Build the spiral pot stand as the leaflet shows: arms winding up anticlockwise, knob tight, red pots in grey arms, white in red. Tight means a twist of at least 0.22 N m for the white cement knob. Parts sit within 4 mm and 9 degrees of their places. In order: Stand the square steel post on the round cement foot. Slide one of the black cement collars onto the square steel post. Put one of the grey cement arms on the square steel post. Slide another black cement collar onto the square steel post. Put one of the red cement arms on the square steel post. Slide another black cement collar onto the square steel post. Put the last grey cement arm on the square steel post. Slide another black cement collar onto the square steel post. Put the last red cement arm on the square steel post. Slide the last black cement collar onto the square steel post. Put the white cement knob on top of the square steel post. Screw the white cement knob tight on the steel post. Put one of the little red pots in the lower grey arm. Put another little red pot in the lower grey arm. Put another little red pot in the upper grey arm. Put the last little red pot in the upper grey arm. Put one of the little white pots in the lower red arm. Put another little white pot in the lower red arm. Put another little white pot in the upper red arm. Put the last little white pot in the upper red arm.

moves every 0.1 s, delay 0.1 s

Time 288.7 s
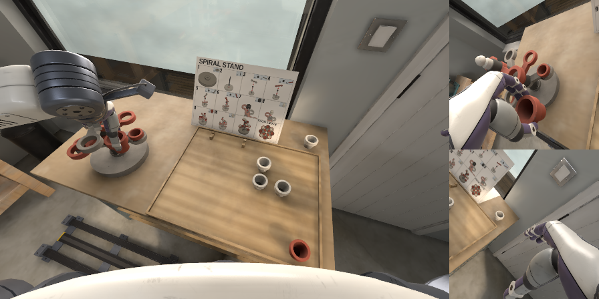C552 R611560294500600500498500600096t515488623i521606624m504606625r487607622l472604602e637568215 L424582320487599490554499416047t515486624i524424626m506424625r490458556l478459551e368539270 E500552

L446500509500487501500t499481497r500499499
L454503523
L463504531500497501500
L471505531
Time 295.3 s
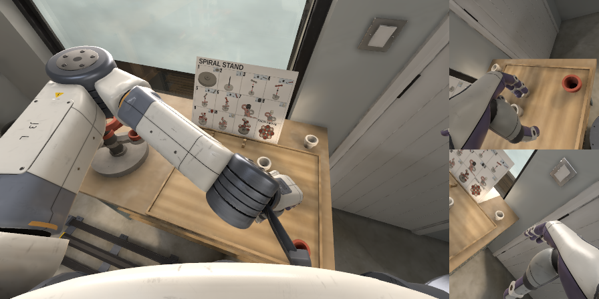C552 R611560294500600500498500600096t515488623i521606624m504606625r487607622l472604602e637567215 L529601279497600500411497454063t514492624i524414626m506414626r490459566l478461560e442543317 E500552

L538536468499517498500e538567492
L538536474500514498500e531577487
L534533487500509499500e522569483
L528528496500504499500e513558482
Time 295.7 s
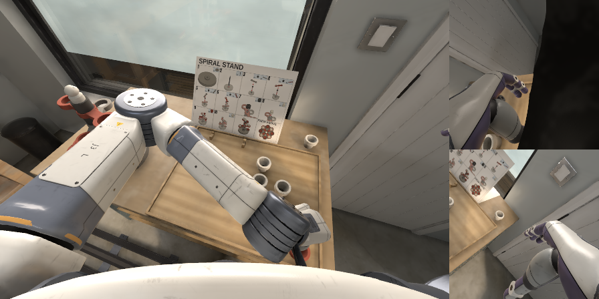C552 R611560294500600500498500600096t515488623i521606624m504606625r487607622l472604602e637567215 L546615266499600500403499476063t514492624i524414626m506414626r490459566l478461560e460570314 E500552

L517517502e504536488
hold
hold
L499500501
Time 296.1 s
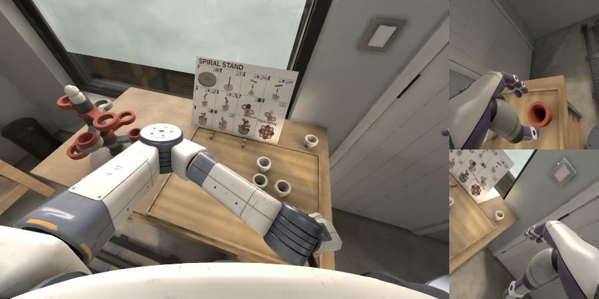C552 R611560294500600500498500600096t515488623i521606624m504606625r487607622l472604602e637567215 L552621266499600500402499478063t514492624i524414626m506414626r490459566l478461560e461579310 E500552

hold
hold
L500509500t501502500i500497500m500497500e497514495
L500518501e493527490
